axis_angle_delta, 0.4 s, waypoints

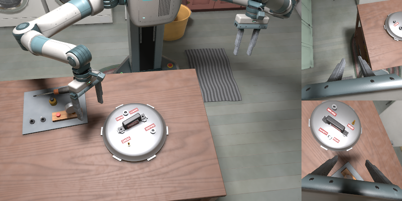R 613 -403 151, 28 -3 -96, 66 -72 21, 112. L 517 310 244, 34 -10 -93, -16 -99 5, 52. Base. Camera 1210 -301 1109, -52 14 -85, 22 97 3

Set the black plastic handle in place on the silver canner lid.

right position: 4.2 16.2 -1.8; rotation: 0.55 -0.01 -0.83 25.9
left position: 0.0 0.1 0.0
base: 0.0 0.0 0.0
